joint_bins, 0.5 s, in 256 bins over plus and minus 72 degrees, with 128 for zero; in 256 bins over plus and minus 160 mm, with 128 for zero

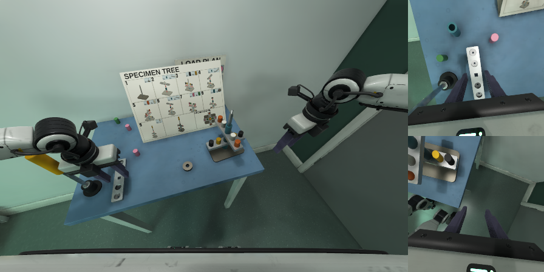R joints 113 60 -123 109 -85 70 19, 450 -302 892, 8 4 -100, 44 -90 0, 56. L joints 103 73 -123 127 -104 71 72, 358 322 830, 8 3 -100, 28 -96 0, 52. Torso joints 345. Base. Head 0 50. Camera 147 0 1310, 65 0 -76, 0 -100 0

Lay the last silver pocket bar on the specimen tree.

128 128 128 128 128 128 128 111 125 127 127 127 125 125 129 103 128 128 128 128 128 128
